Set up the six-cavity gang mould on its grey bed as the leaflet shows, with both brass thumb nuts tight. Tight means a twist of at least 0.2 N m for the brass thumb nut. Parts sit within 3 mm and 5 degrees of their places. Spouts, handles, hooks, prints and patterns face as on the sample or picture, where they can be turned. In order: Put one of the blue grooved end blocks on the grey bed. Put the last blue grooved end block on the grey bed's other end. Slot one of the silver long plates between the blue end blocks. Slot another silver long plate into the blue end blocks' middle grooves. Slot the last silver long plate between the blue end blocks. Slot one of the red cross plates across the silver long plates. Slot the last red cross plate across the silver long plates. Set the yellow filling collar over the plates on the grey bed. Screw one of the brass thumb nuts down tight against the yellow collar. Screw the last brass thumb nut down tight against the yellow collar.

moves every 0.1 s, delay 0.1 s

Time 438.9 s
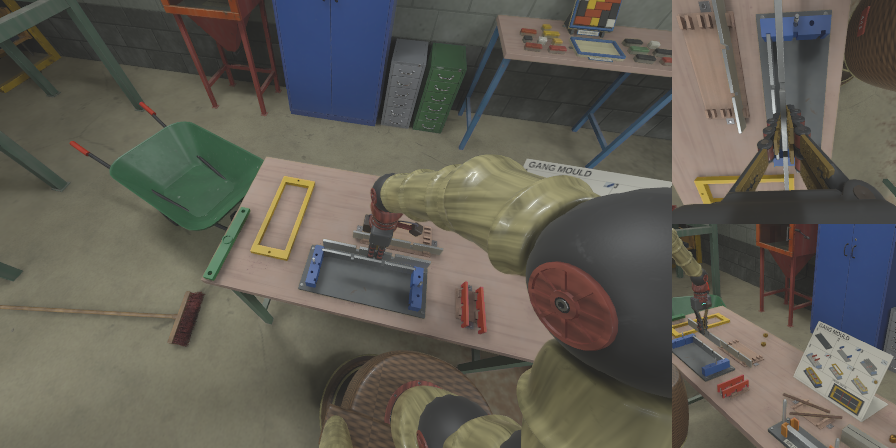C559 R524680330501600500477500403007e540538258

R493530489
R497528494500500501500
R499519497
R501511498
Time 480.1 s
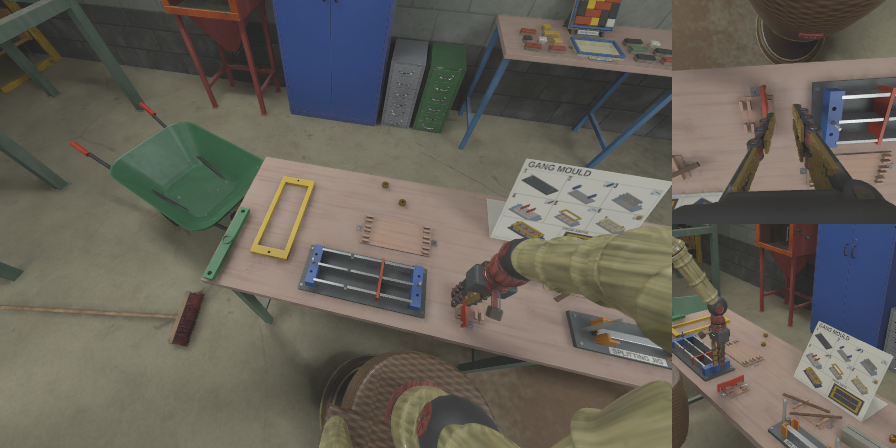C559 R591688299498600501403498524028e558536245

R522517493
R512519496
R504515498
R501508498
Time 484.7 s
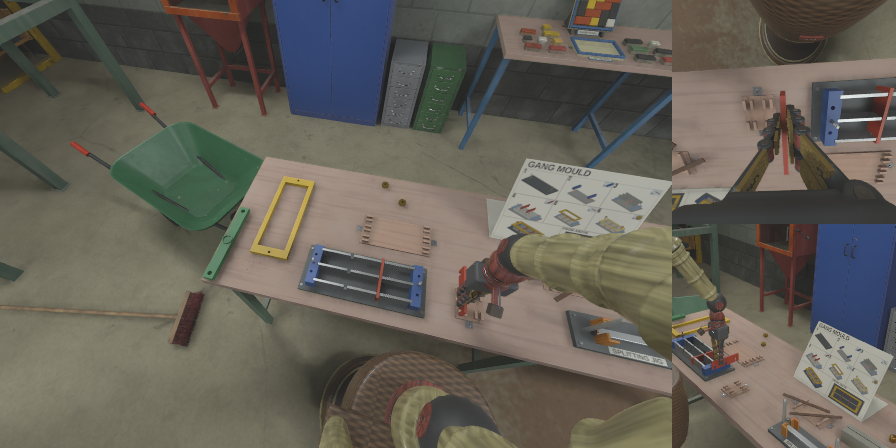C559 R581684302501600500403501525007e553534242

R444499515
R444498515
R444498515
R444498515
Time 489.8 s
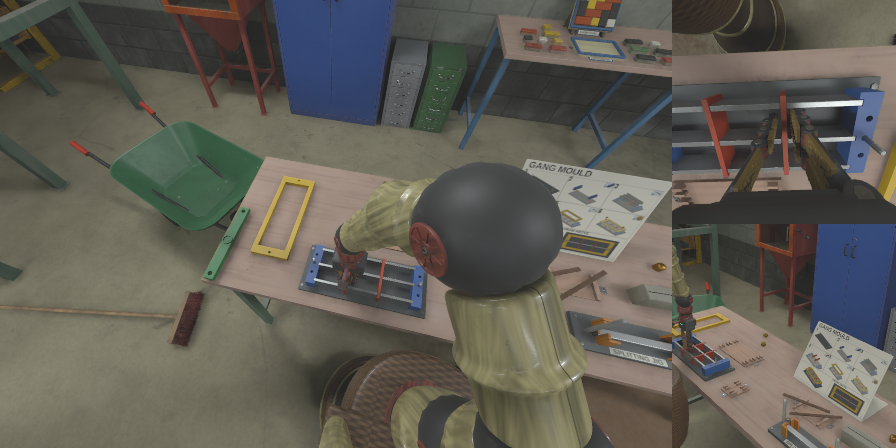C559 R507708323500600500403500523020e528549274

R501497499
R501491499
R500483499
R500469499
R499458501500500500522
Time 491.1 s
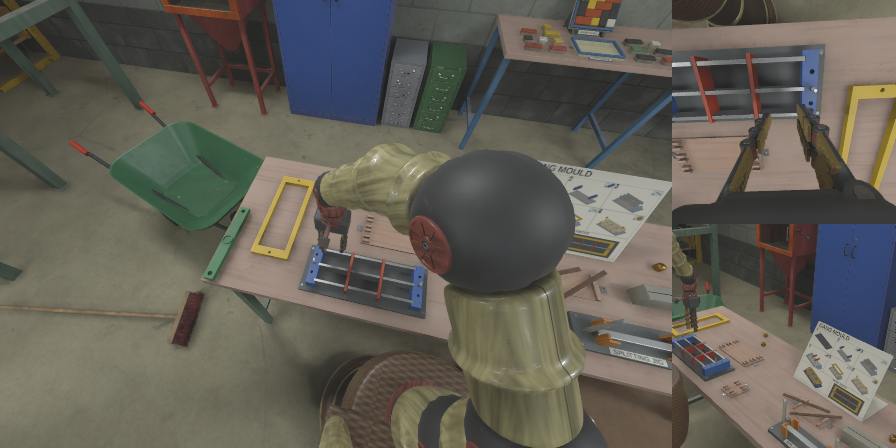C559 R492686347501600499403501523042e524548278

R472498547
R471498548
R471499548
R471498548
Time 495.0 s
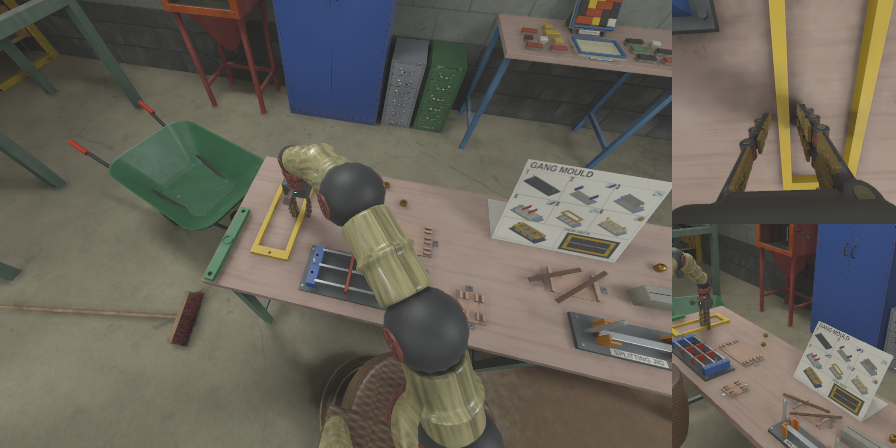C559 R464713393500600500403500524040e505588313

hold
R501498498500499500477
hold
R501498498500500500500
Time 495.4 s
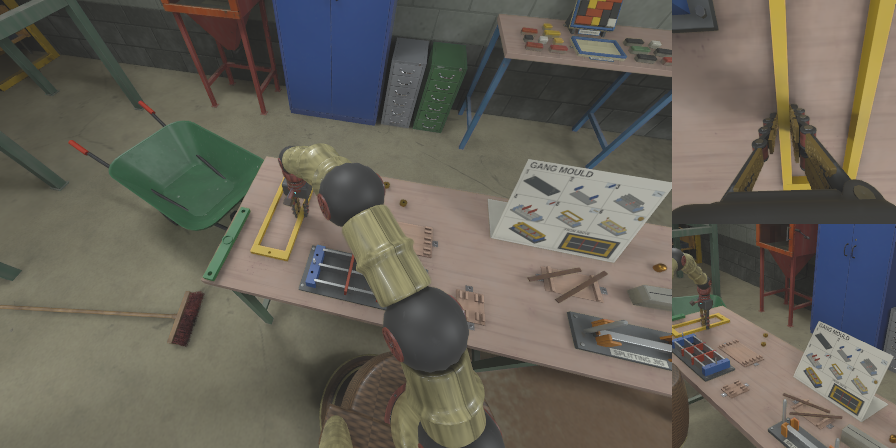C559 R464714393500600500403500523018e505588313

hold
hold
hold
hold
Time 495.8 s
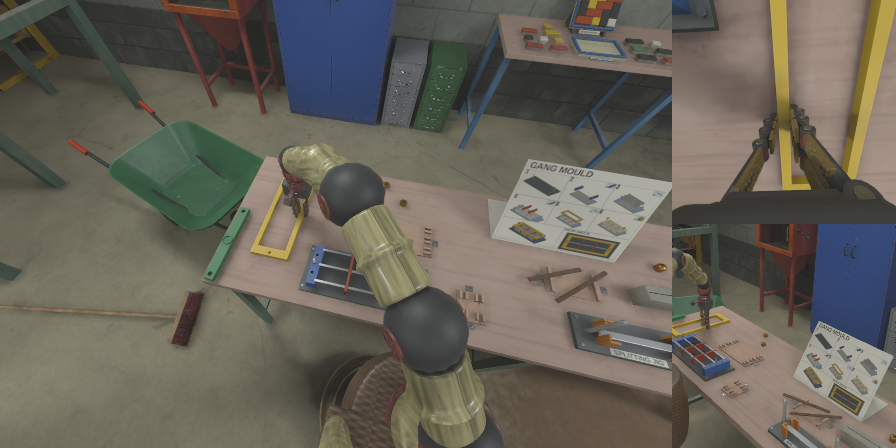C559 R464714393500600500403500523017e505588313

hold
R501491499
R501482498
R501465498
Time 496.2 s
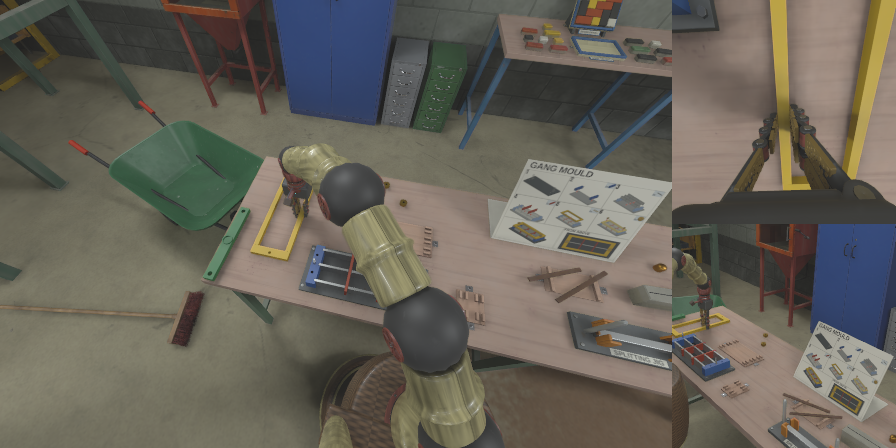C559 R464713392500600500403500523017e506586312

R504452496
R511448490
R519453483500498501500
R522466479499491501500
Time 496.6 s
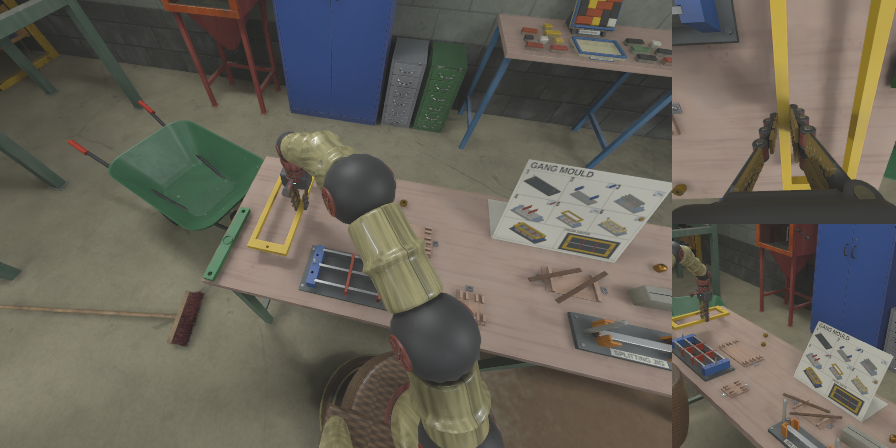C559 R467695390500600500403500523017e510573305

R522478479499484501500
R521489480499480500500
R521493481500480500500
R522495480499480500500
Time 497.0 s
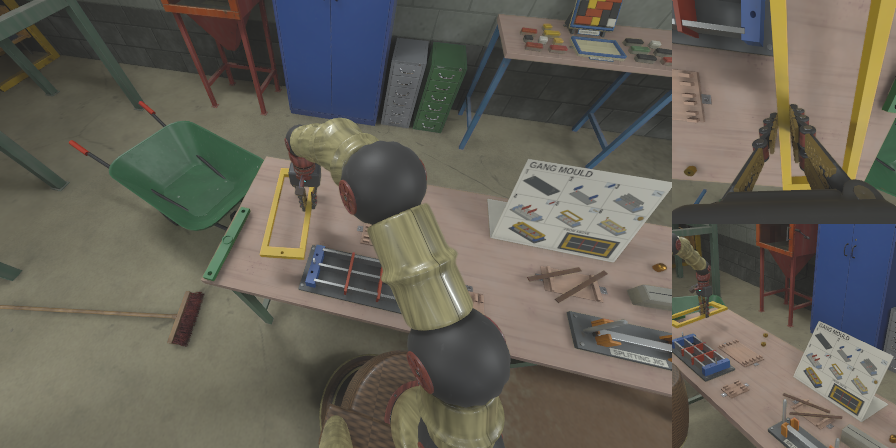C559 R475688382499600500400499499017e515564299

R523496478499480501500
R524497478499479501500
R524497478500479501500
R524498478500480500500
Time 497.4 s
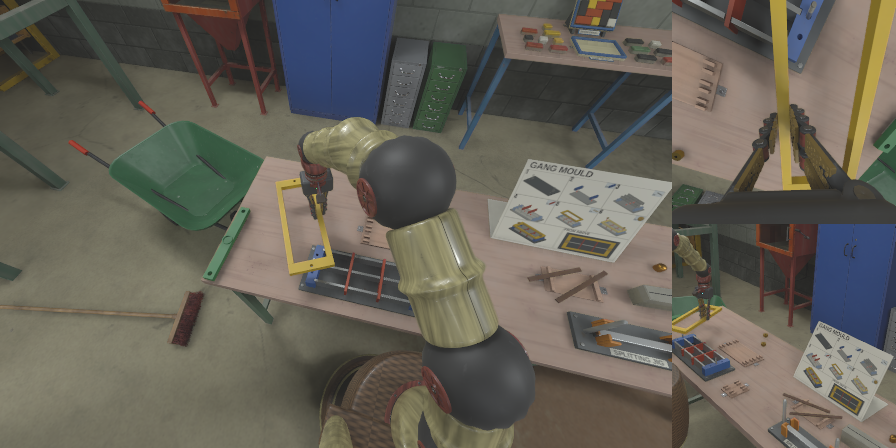C559 R485688374499600499405499469017e521558293

R523497478499480500500
R523497478499480500500
R523497479499479501500
R523497478499479501500
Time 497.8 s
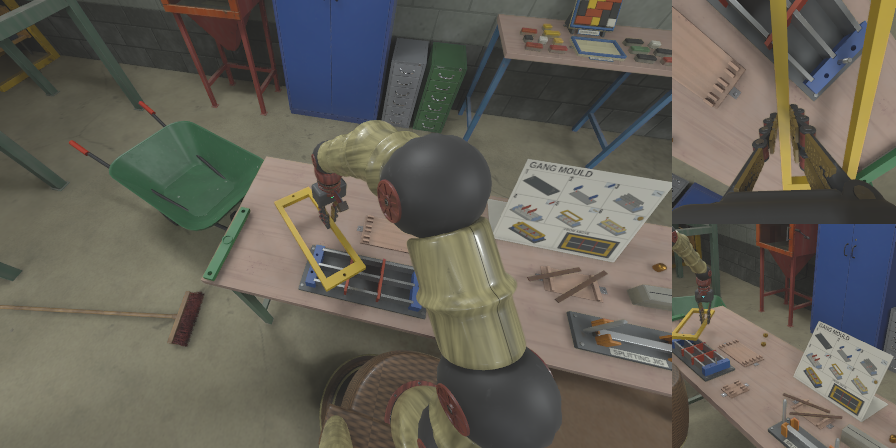C559 R494687366499600499418499442017e526553287

R523498477499480500500
R523497478499480500500
R524497478499480500500
R524498478499480501500
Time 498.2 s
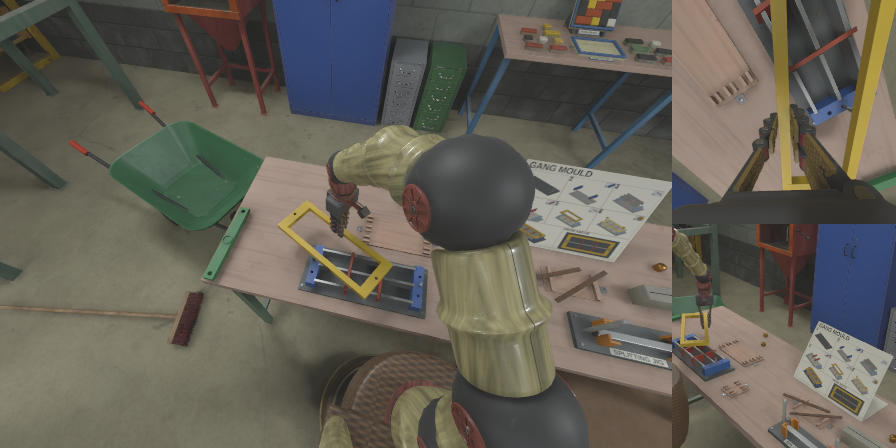C559 R503687357499600498440498420017e530549282

R524498478499480501500
R524497477499480500500
R525498477499481500500
R524499477499486500500
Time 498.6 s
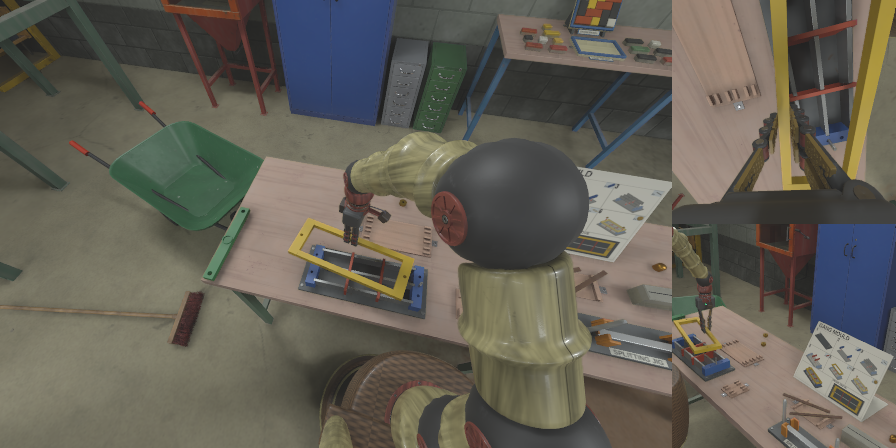C559 R513688349498600498466498406017e535545275

R520500480499492500500
R513502487
R506505493499499499500
R502504497
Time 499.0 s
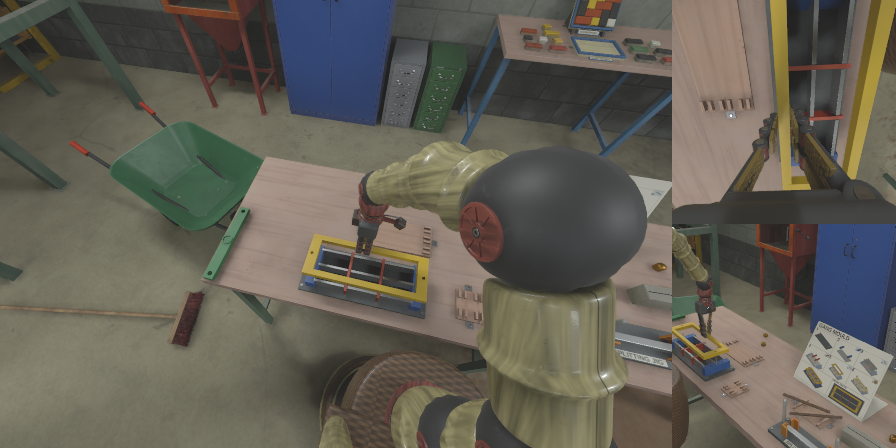C559 R520689342498600498476497403017e537544273

hold
R501497499
hold
R501497499499500500500
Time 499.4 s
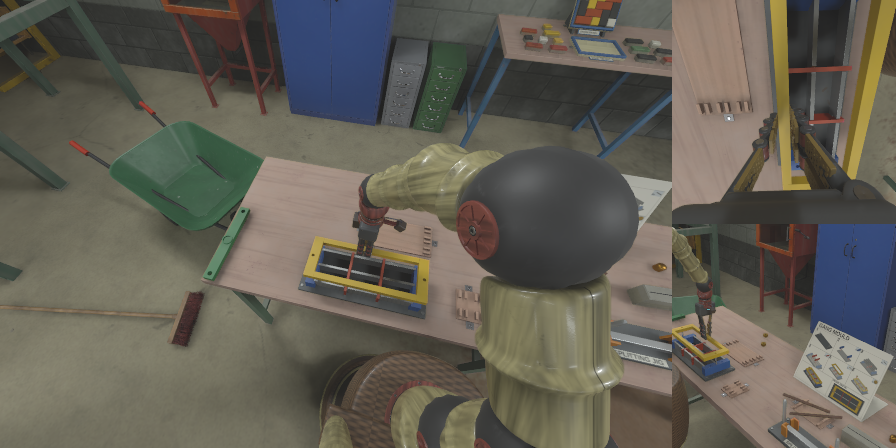C559 R520690342499600497477497403017e537544273

hold
hold
hold
hold
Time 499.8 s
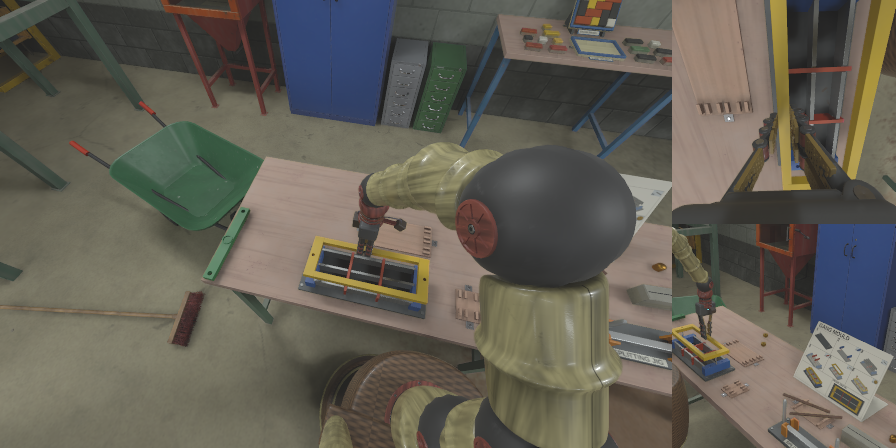C559 R520690342499600497477497403017e537545274

hold
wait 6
R500499498501500500500
R499500498502500500500
R499501498
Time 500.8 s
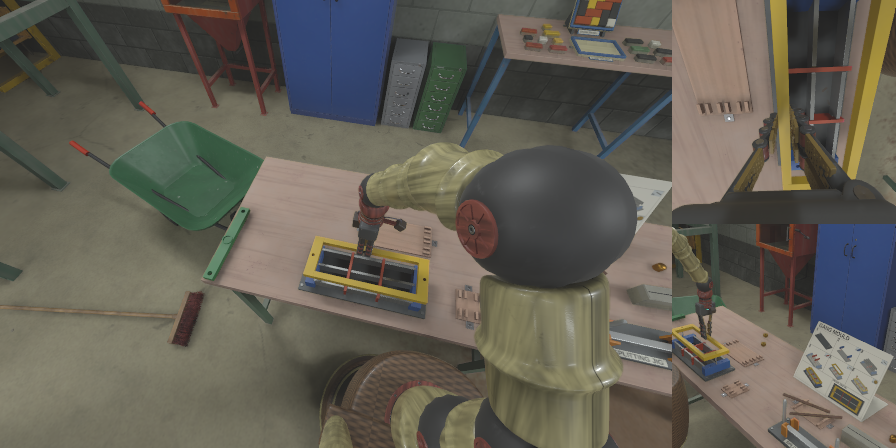C559 R520691342499600498477498403017e537545273

R500501498500500499500
R501502499
R500502499
R500503499
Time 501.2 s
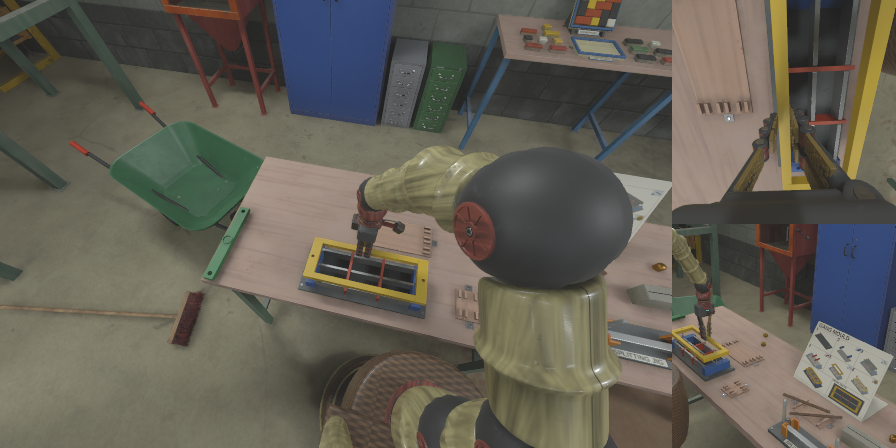C559 R520692342500600499477499403017e537545274

R501503498
hold
hold
hold
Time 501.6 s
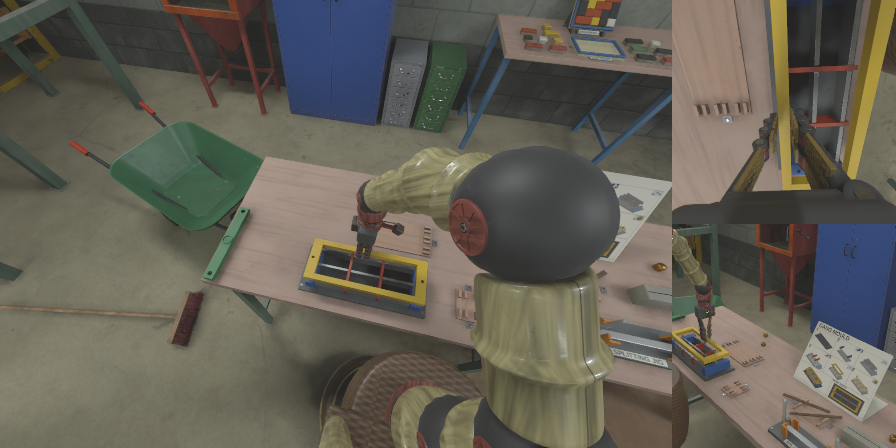C559 R520694342500600499477499403017e536546275

hold
R501501499
R500504499
R500506499
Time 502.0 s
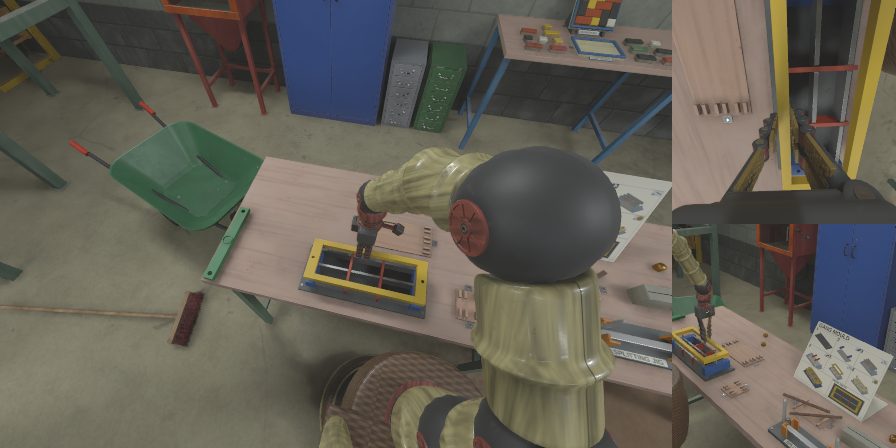C559 R520695342500600499477499403017e536546276

R500505499
R501505498
R501504498
hold
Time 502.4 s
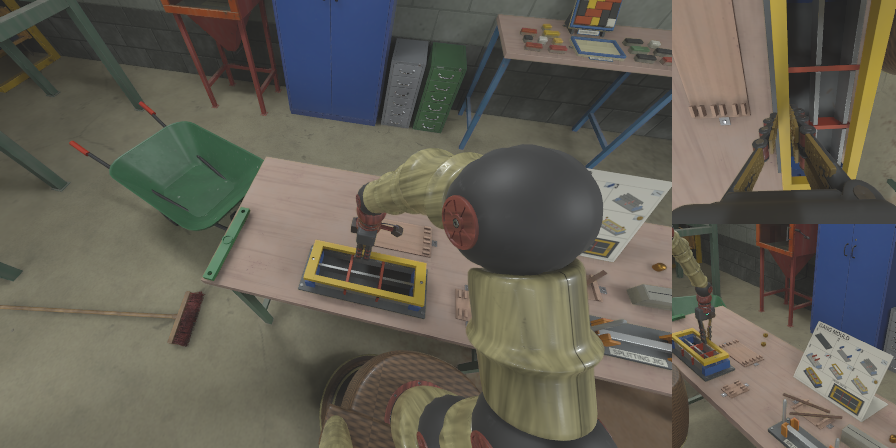C559 R520697342500600498477498403017e536548278

hold
hold
R500499498
R500497498
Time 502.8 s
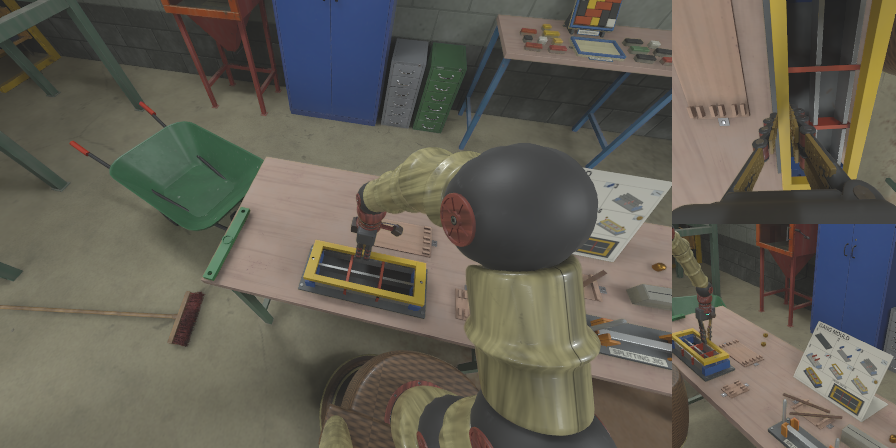C559 R520697342500600497477497403017e536548278

hold
R499497498
R499498497
R500498497
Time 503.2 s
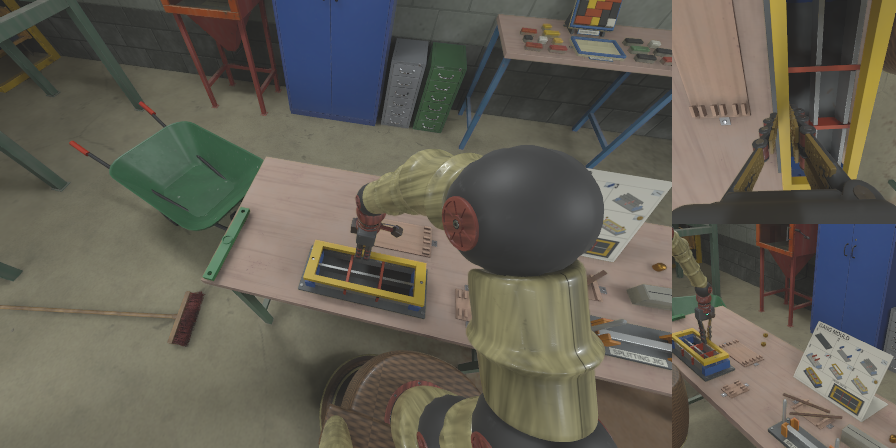C559 R519697342500600499477499403017e535547277

R501498497
R502498498
R503499499
R503499500
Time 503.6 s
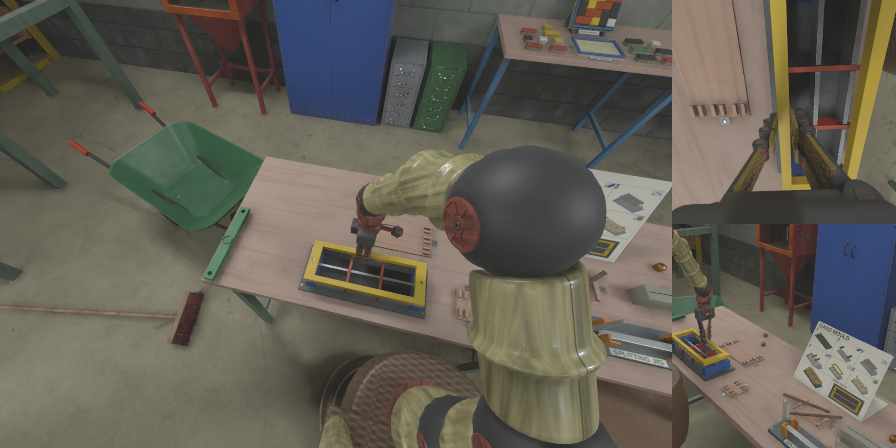C559 R520697342500600499477499403017e536547277

R501498501
R499497501
R498497500
R498498499
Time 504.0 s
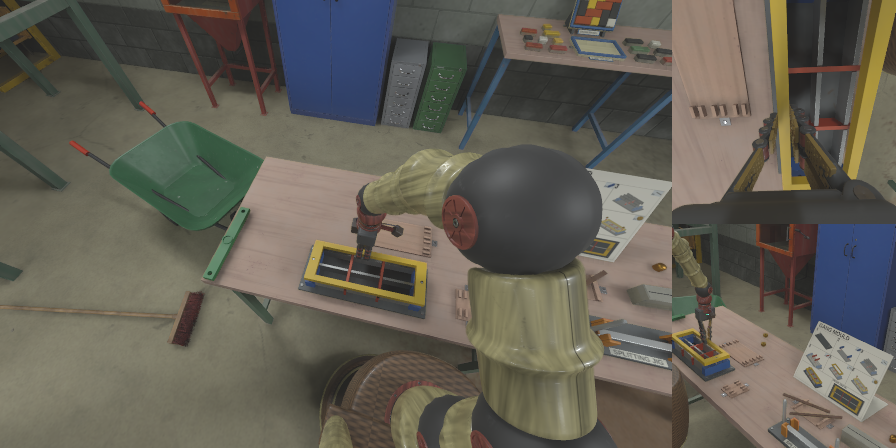C559 R520697342500600499477499403017e536547277

R499498498
R499498497
R500499497
R500500498501500500500
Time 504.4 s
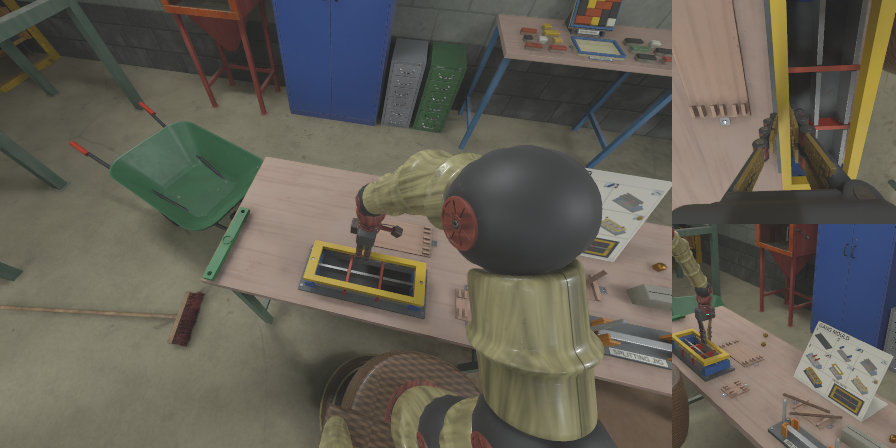C559 R519697342500600499477499403017e535547277

R501501498
hold
R501499499
hold
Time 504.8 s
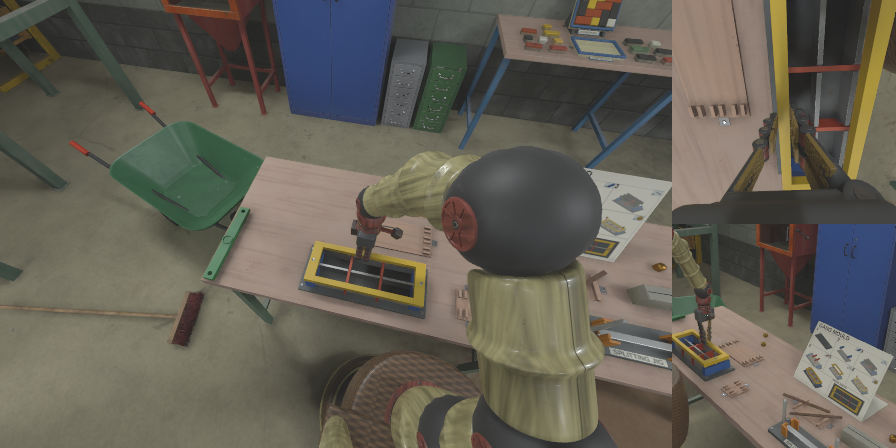C559 R520698342500600500477500403017e536548277

hold
hold
R501499498
R501502498
R500504499
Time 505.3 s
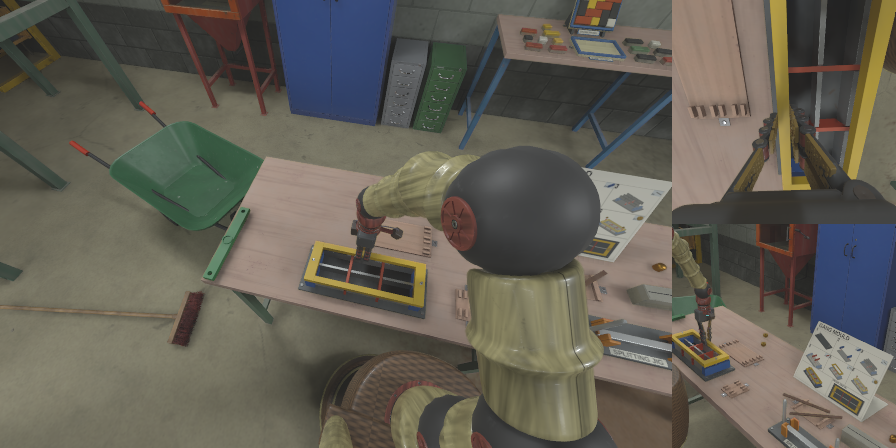C559 R520699342500600500477500403017e536548277

R500504499
R501503499
R501501498
hold
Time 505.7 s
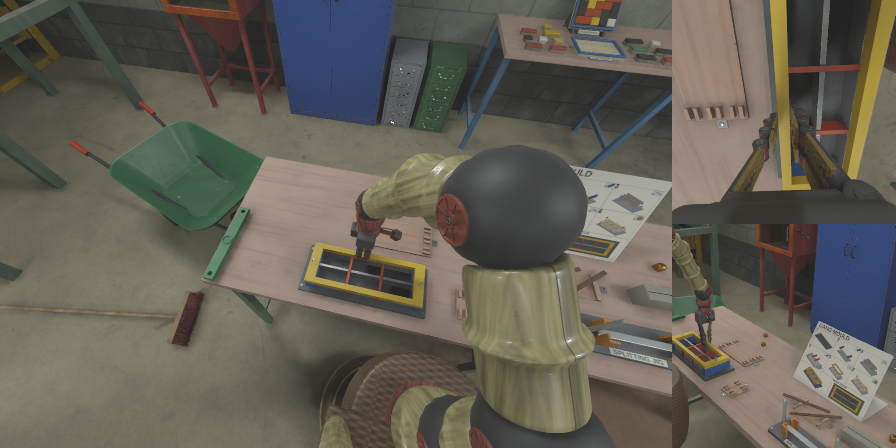C559 R520701342500600500477500403017e535549279

R500500498
hold
hold
R501500499500500500513
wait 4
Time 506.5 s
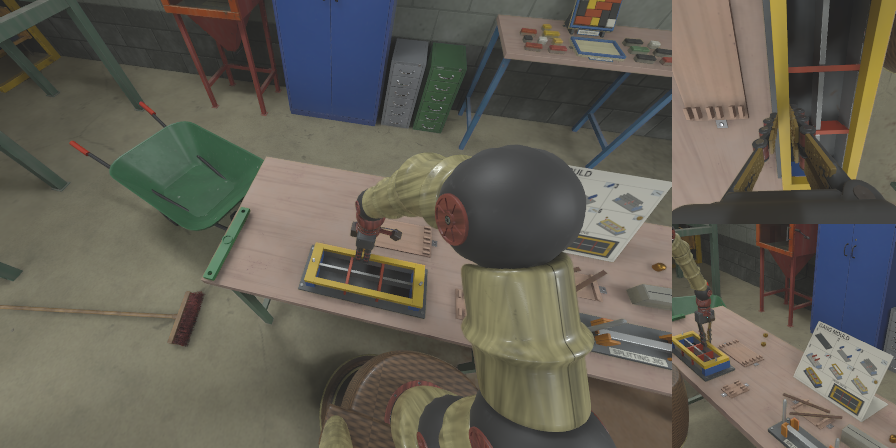C559 R520701342500600500477500403018e535549279

hold
hold
hold
R500495498
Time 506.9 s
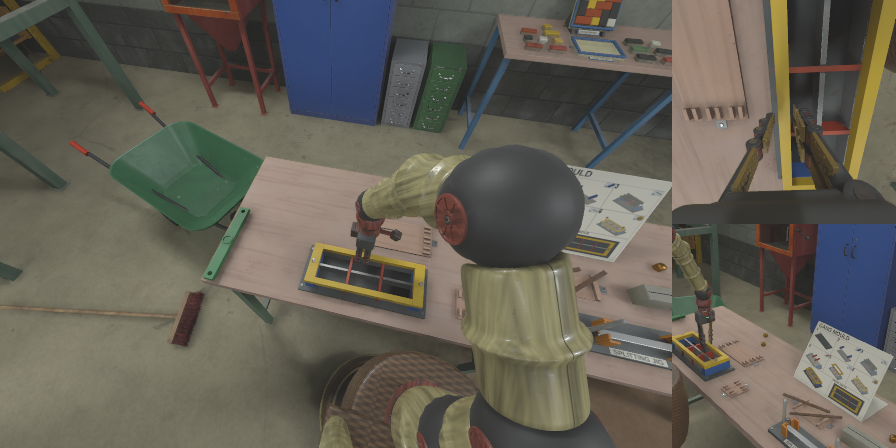C559 R520701342500600500477500403030e535549279

R500488499
R501480500500500501524
R502473502
R505476509500499500500
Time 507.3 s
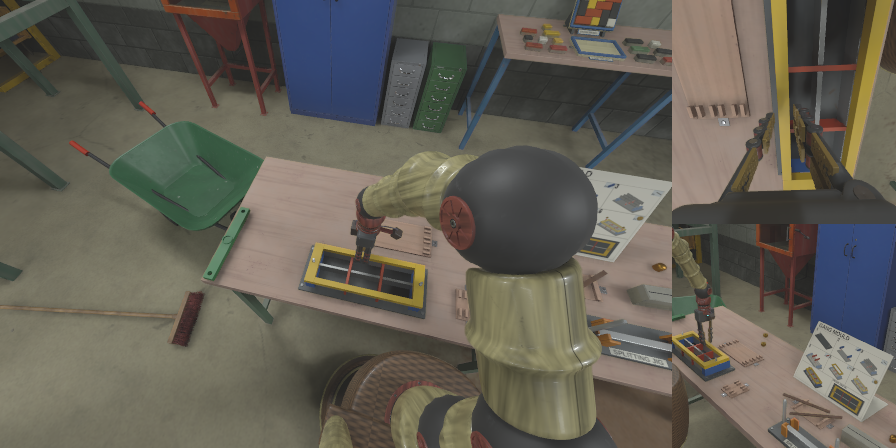C559 R520696342499600500477500403030e537546275

R508485520500497499500
R513495534500492500500
R517498547500486500500
R519499553500480500500
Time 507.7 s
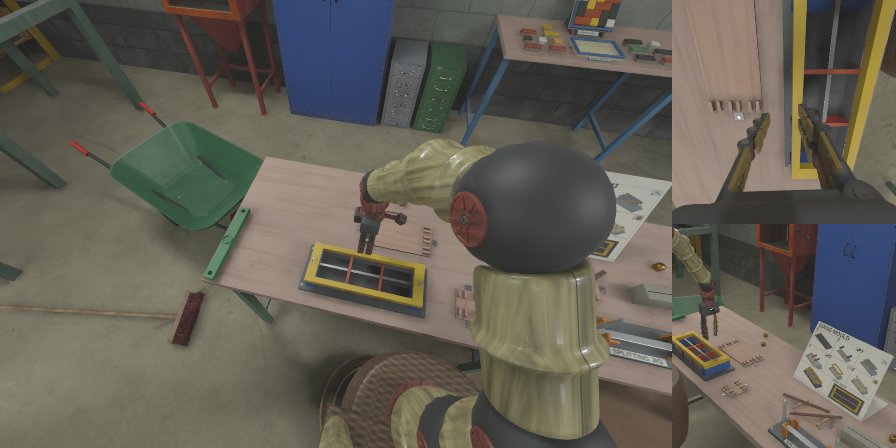C559 R524691353500600500485500401054e538549282

R520498554501477500500
R520498553501475500500
R520497553501475500500
R520498553501475500500
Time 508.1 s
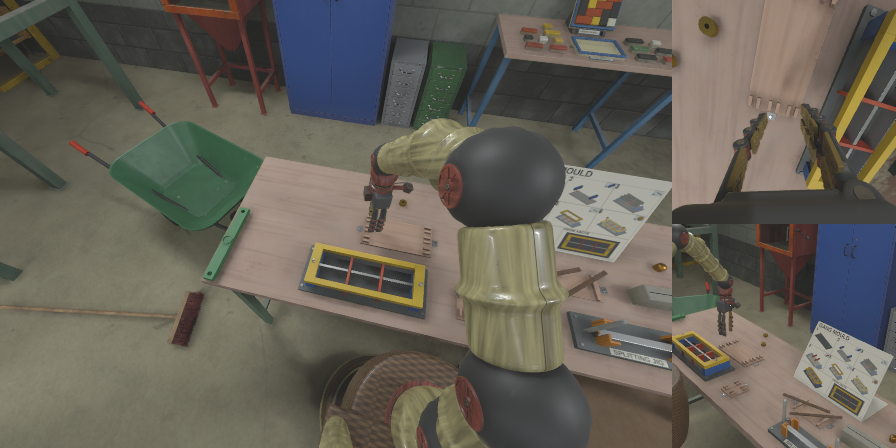C559 R531691375499600499518499402054e541557296

R519498554502476500500
R520499554502476499500
R520498554502475499500
R520498554501475500500
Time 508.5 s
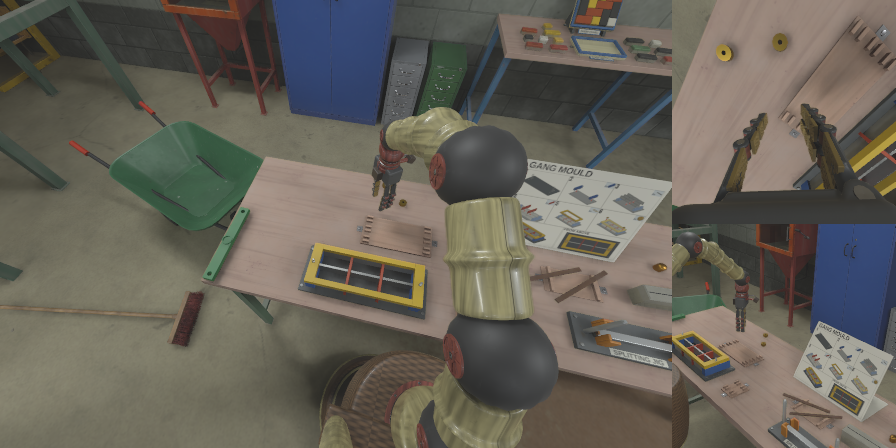C559 R539691398500600499551499414054e544569310

R519498554501476500500
R518500550501479500500
R516503544502484500500
R512510534502491500500
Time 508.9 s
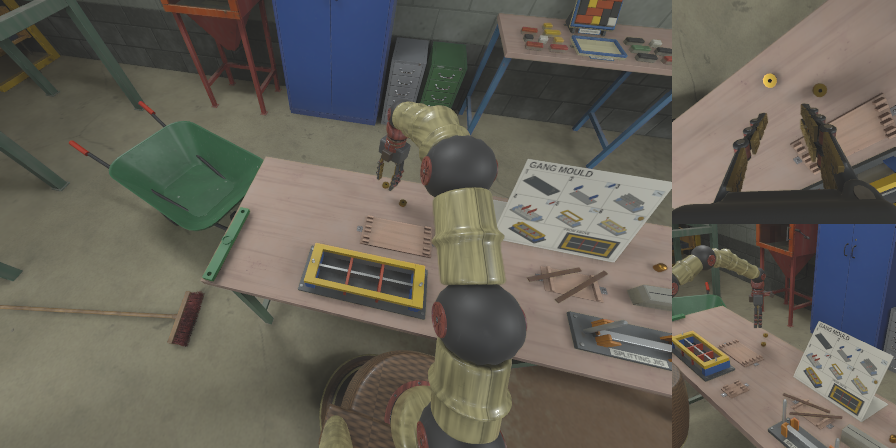C559 R546692420500600498576499435054e548586323

R508518522
R504521511
R502516503501500500500
R501508499
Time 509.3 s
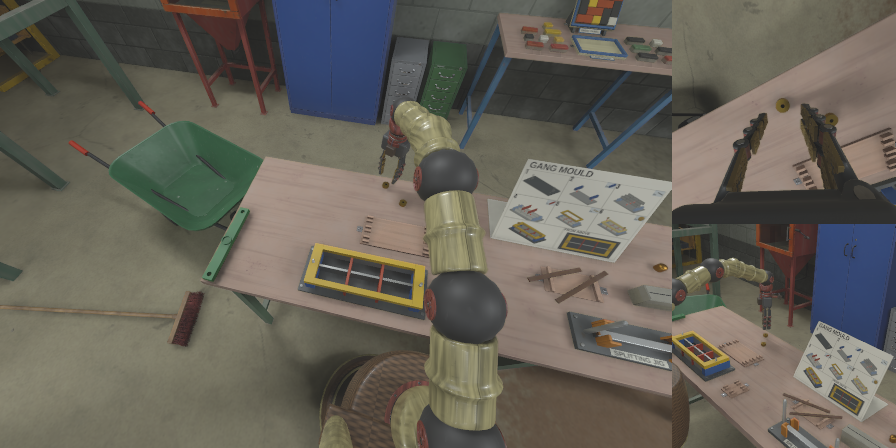C559 R549699428500600499579500439054e549596328

hold
hold
hold
hold
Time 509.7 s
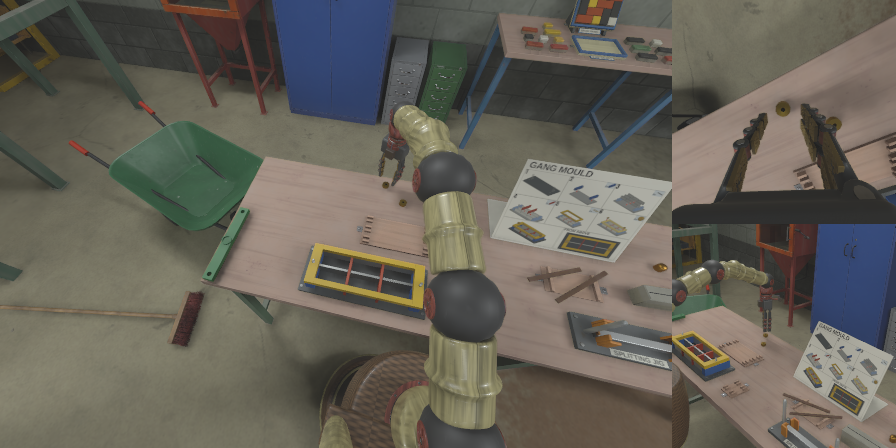C559 R549701429500600500579500439054e549597328

hold
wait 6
R500505498
R500513499
R500521499
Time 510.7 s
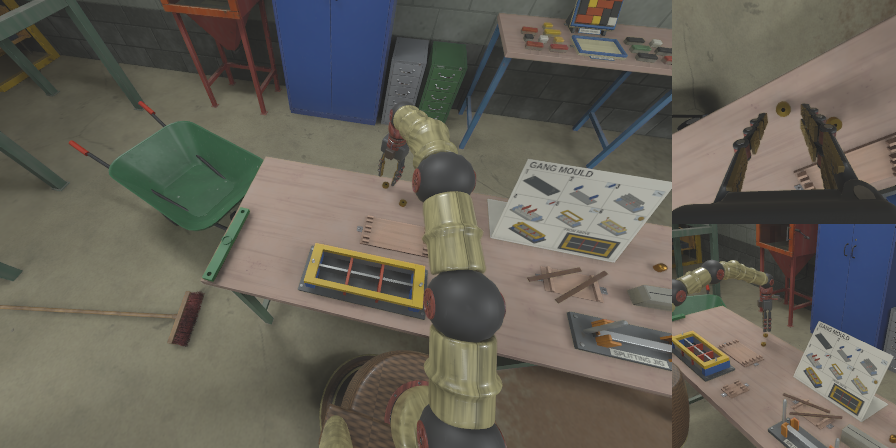C559 R549703429500600500579500439054e549598329

R500524499501500500468
R500520499
R500513498
hold
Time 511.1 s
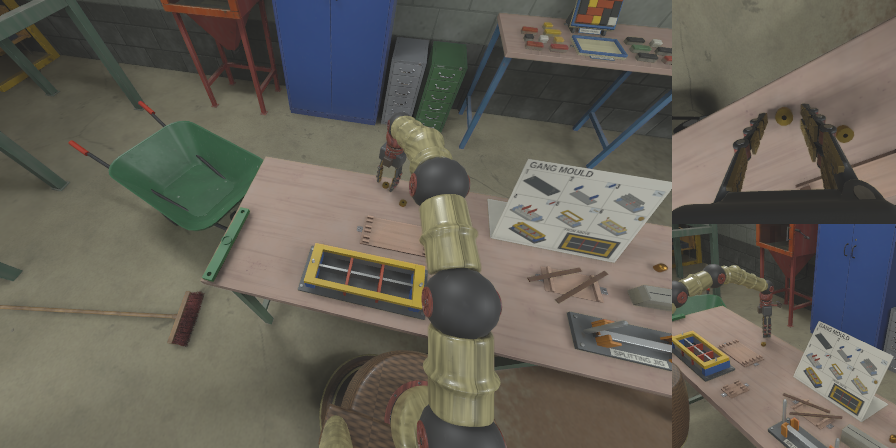C559 R549712429500600500579500439054e549603330

R501499498
hold
R501498498500500500476
hold
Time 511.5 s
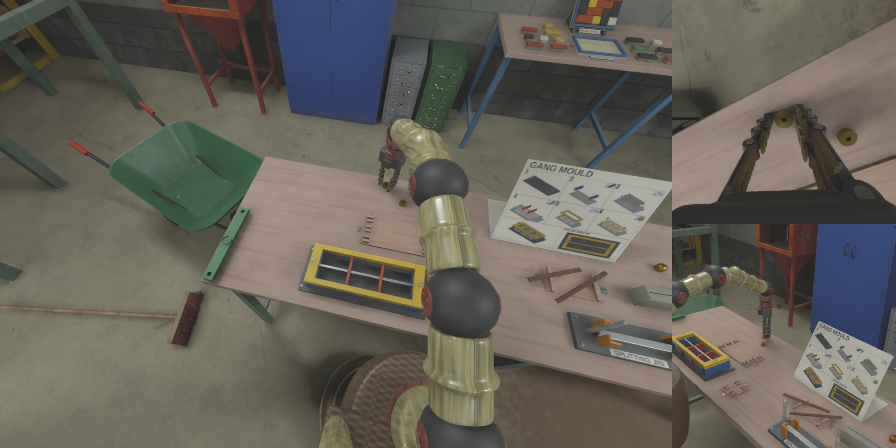C559 R549713429500600500579500439028e549603330

hold
hold
hold
hold
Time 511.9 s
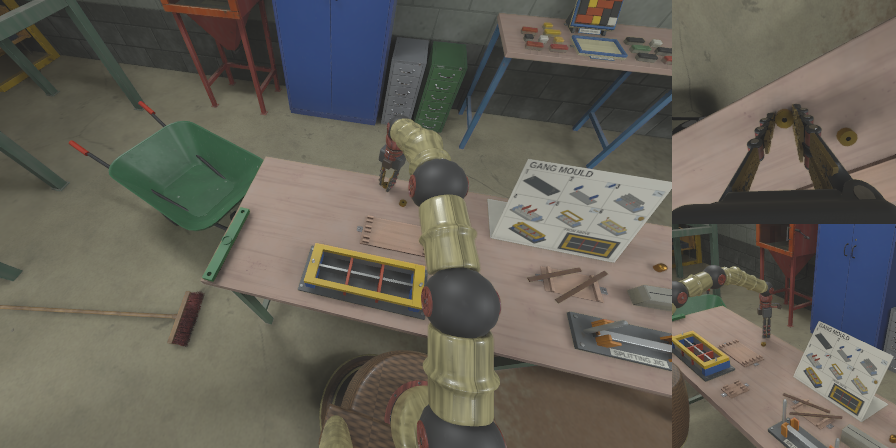C559 R549713429500600500579500439027e549603330

hold
hold
R500491499
R500482498
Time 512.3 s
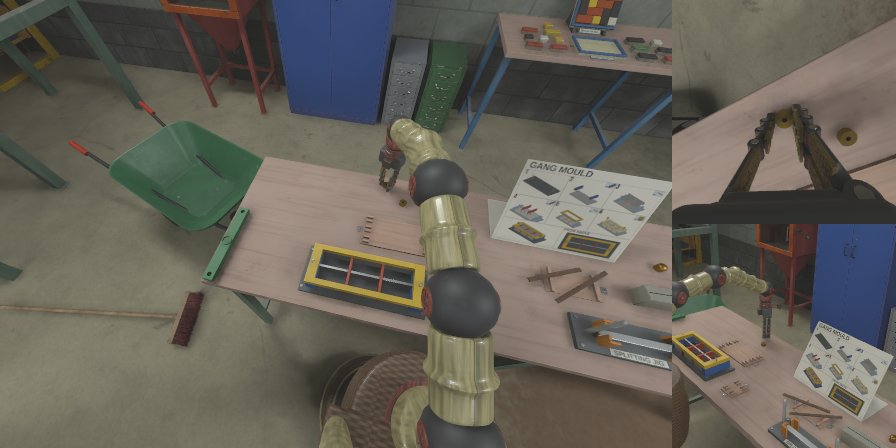C559 R549713429500600500579500439027e549603330

R499466497
R498455493
R492450486
R486454478499499500500
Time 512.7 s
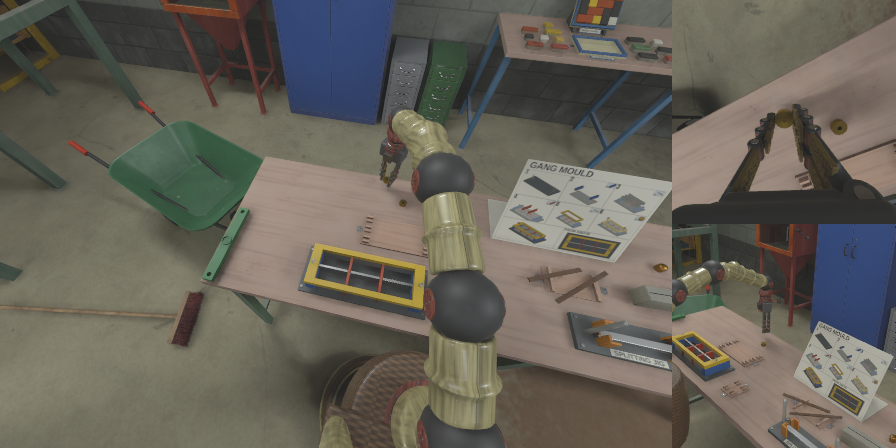C559 R548699427500600501579501439027e548591325

R477466468499495500500
R471477461499490500500
R467489455499486500500
R467494454500484500500
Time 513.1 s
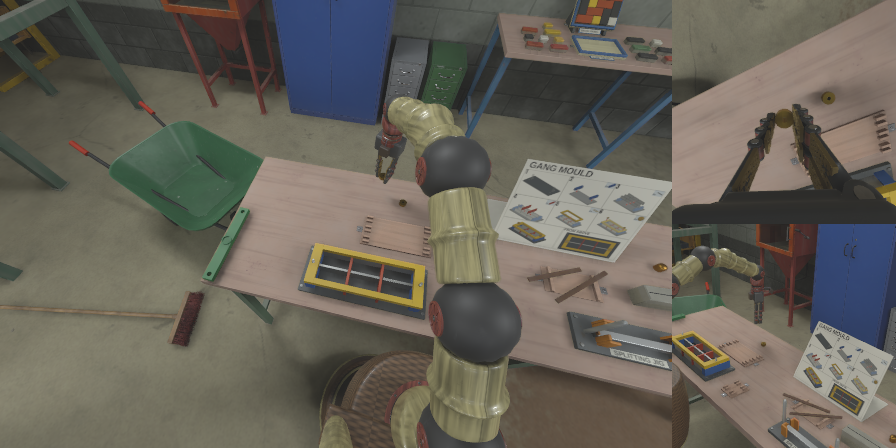C559 R538687414500600501585500447027e542574315

R466498452499483500500
R466497453499483501500
R466497453499484501500
R466498453499484500500
